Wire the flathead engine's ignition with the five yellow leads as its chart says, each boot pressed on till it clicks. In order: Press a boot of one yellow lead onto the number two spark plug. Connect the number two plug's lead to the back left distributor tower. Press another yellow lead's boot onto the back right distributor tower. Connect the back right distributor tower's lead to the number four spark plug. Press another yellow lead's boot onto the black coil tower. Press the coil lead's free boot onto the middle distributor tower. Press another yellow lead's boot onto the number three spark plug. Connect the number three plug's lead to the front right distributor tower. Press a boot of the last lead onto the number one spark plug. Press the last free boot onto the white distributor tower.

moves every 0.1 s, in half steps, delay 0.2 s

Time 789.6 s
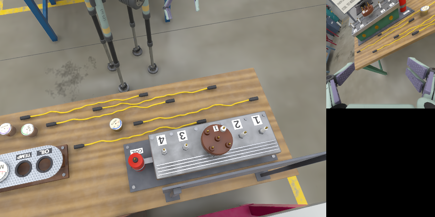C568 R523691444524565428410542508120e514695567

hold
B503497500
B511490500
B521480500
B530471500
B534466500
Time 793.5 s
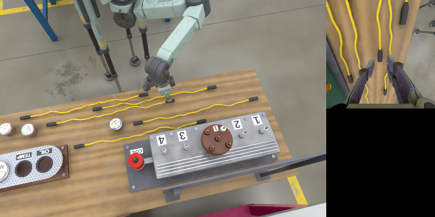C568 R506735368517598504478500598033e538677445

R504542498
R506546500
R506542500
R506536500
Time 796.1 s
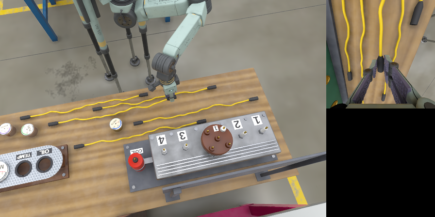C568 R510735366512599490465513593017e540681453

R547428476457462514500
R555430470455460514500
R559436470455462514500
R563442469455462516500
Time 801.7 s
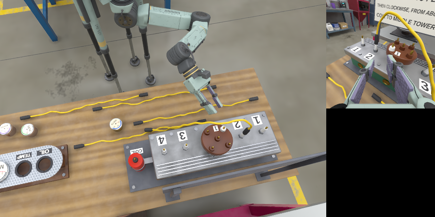C568 R548703340557542430427486433032e545718458

R380546507519490537500e492450442
R378552497519490537500
R380556489519490537500
R383560483516490539500
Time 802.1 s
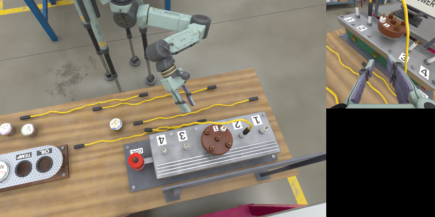C568 R523711344548564440437477426032e544712447

R383562481516490539500
R391560482517490535500
R401558482517492533500
R415556481513492529500
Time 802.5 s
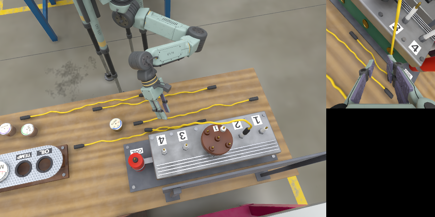C568 R499723341532581451450471419032e538713429

R439548484507494520500
R463540484504498510500
R482522491502500504500
hold
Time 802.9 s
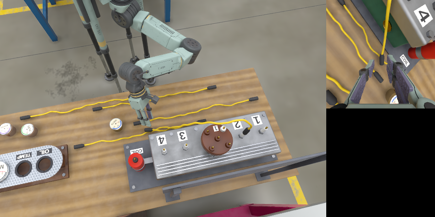C568 R483734337520589459460470414032e531719417

R500500500
hold
hold
hold
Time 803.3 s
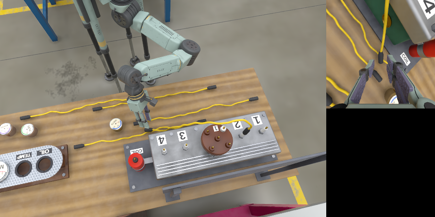C568 R482736336519590460460470414032e530721416

hold
R504518490e508492508
R509536482500502502500e511486514
R511544478e513480517
R509542480500502502500e511480514
R509534484
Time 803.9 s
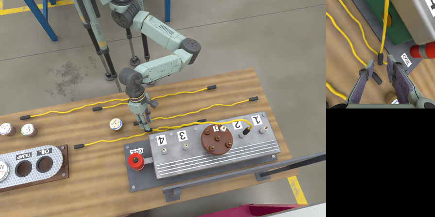C568 R483740334518590460459470414032e531720418

R506524490
R502512496
R500504498
R500500500
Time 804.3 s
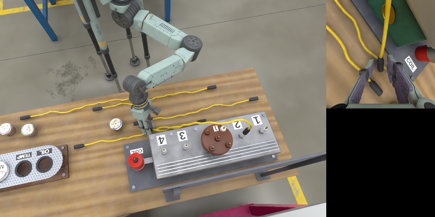C568 R484747331517590460459470414032e532718419

R500500500500500500468
hold
hold
hold
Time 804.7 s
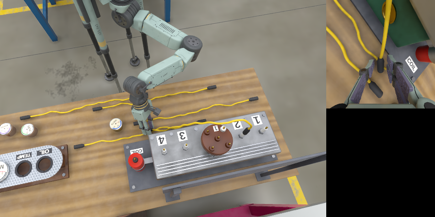C568 R484747331517590460459469414031e532718420

hold
hold
hold
hold
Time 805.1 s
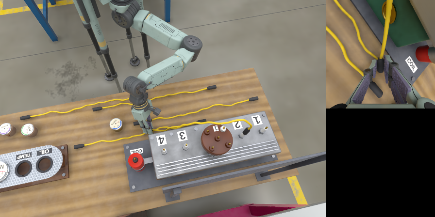C568 R484747331517590460459469414017e532718420

hold
hold
R500478508500500498500
R501450516498502496500
R511420518494504488500
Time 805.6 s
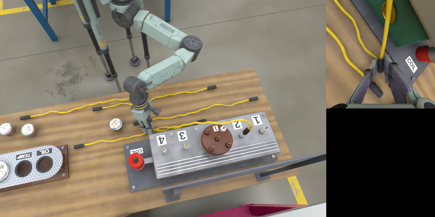C568 R484747331517590460459469414017e532718420

R525400517493504478500e511390518
R542390508493504472500e511358532
R558386498491506470500e504376538
R575394487491506470500
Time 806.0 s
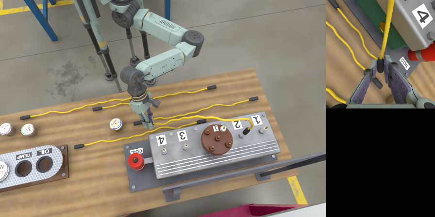C568 R486736334522588457455470416017e534706421

R585400479491506470500
R589408472489506470500
R595412466489506468500
R598422460489506470500e503482520
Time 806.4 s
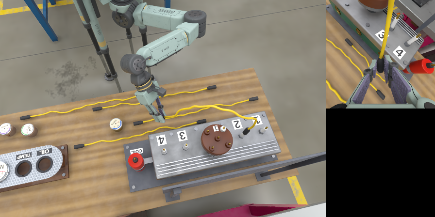C568 R501711332540577450445477420017e534686428

R602426458489506470500e503492514
R604432454489506470500
R606436452487506467500
R608446446487506467500
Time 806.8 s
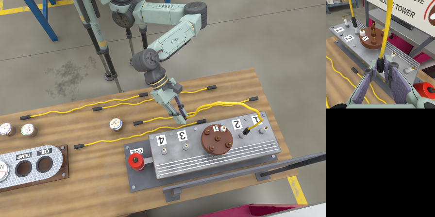C568 R521693324553563443437484424017e535680433

R610460440489506468500
R601484440489506470500
R586504441491506474500
R564520453493504484500
